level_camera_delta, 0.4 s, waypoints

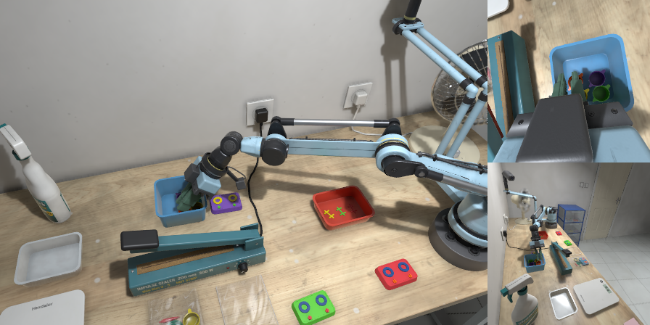R -150 707 559, -59 78 -22, -24 9 97, 13. Camera 766, 0 71 71, 100 -1 0

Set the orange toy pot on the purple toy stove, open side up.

R500530498500500500500
